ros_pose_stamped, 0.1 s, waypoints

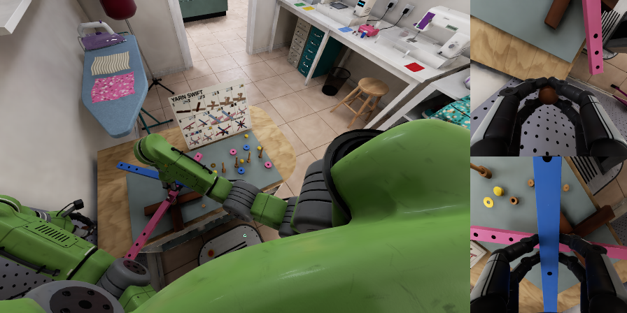R 429 88 146, 1 0 -100, -77 64 -1, 23, tips 18 -19 146, 18 21 146, -18 21 146, -18 -19 146. L 357 414 193, 0 0 -100, -92 -39 0, 0, tips 19 5 146, 18 -8 145, -18 -13 147, -18 12 146. Base. Camera 94 -26 784, 47 -21 -86, -42 -91 0
right_pose: {position: {x: 0.4288, y: 0.0876, z: 0.1464}, orientation: {x: -0.424, y: 0.906, z: -0.004, w: 0.002}}
right_gripper: {position: 0.0234}
right_thumb: {thumb_x: 0.0182, thumb_y: -0.0186, thumb_z: 0.1457}
right_index: {index_x: 0.0184, index_y: 0.0207, index_z: 0.1457}
right_middle: {middle_x: -0.0184, middle_y: 0.0206, middle_z: 0.1455}
right_ring: {ring_x: -0.0184, ring_y: -0.0188, ring_z: 0.1458}
left_pose: {position: {x: 0.3569, y: 0.4137, z: 0.1928}, orientation: {x: 0.834, y: -0.551, z: 0.000, w: 0.002}}
left_gripper: {position: 0.0000}
left_thumb: {thumb_x: 0.0193, thumb_y: 0.0051, thumb_z: 0.1456}
left_index: {index_x: 0.0184, index_y: -0.0084, index_z: 0.1449}
left_middle: {middle_x: -0.0184, middle_y: -0.0125, middle_z: 0.1466}
left_ring: {ring_x: -0.0184, ring_y: 0.0125, ring_z: 0.1465}
base: {forward: 0.0000, left: 0.0000, turn_left: 0.000}

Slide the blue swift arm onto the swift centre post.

right_pose: {position: {x: 0.3667, y: 0.1248, z: 0.1324}, orientation: {x: -0.348, y: 0.938, z: -0.002, w: -0.002}}
right_gripper: {position: 0.0084}
right_thumb: {thumb_x: 0.0182, thumb_y: 0.0067, thumb_z: 0.1338}
right_index: {index_x: 0.0184, index_y: -0.0151, index_z: 0.1270}
right_middle: {middle_x: -0.0184, middle_y: -0.0144, middle_z: 0.1275}
right_ring: {ring_x: -0.0184, ring_y: 0.0161, ring_z: 0.1268}
left_pose: {position: {x: 0.3572, y: 0.4135, z: 0.1936}, orientation: {x: 0.834, y: -0.551, z: 0.000, w: 0.000}}
left_thumb: {thumb_x: 0.0183, thumb_y: 0.0012, thumb_z: 0.1437}
left_index: {index_x: 0.0184, index_y: -0.0032, index_z: 0.1428}
left_middle: {middle_x: -0.0184, middle_y: -0.0032, middle_z: 0.1433}
left_ring: {ring_x: -0.0184, ring_y: 0.0030, ring_z: 0.1431}
base: {forward: 0.0001, left: 0.0002, turn_left: 0.000}
